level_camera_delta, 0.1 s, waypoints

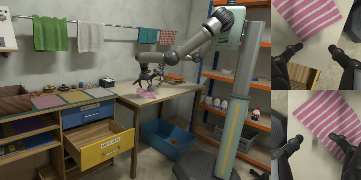R 204 417 1594, -27 94 -19, -79 -11 60, 55, tips 0 -37 145, 23 103 129, 0 36 147, -23 101 131. L 103 419 1472, 10 95 29, 80 9 -59, 55, tips 0 37 145, 23 -102 129, 0 -36 147, -23 -102 129. Base. Camera 1286, 2 29 96, 100 -6 0

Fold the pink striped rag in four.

R500500499500499500501t500500500i500500500m500500500r500502498 L500499500500500501501t500500500i500499501m500500500r500500500 B534621363
